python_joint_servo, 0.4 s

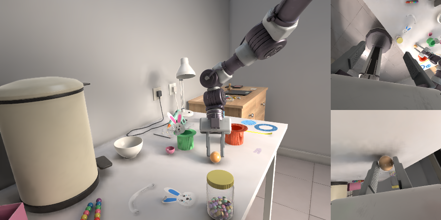R joints -3 60 -18 57 -70 21 157, 266 -448 18, 11 61 -78, -98 19 0, 36. L joints 152 -5 -123 110 -30 46 -148, 373 -58 500, 0 0 -100, 0 -100 0, 104. Torso joints 739. Camera 396 190 373, 5 -96 -26, -100 -4 -7
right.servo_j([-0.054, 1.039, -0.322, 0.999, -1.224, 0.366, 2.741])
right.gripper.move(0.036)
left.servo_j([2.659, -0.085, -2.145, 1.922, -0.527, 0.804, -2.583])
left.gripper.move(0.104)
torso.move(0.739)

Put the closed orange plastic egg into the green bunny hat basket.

right.servo_j([-0.293, 1.147, -0.085, 1.344, -1.192, 0.275, 2.910])
right.gripper.move(0.034)
